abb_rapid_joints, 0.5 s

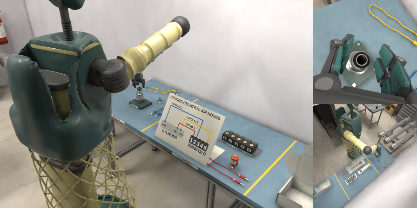R joints 106 15 43 113 32 45 109, 725 72 174, 58 26 -77, 42 -91 1, 52. Torso joints 824. Base. Camera -861 -971 1099, 75 43 -50, 48 -88 -3
MoveAbsJ [106.4,14.7,43.5,113.5,32.4,45.0,109.3], vmax, fine, tool0;
g_MoveTo 51.7;
Set_torso [823.8];
Set_base [0.0,0.0,0.0];

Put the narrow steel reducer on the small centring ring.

MoveAbsJ [106.9,19.8,40.6,110.7,33.3,42.2,108.5], vmax, fine, tool0;
g_MoveTo 56.7;
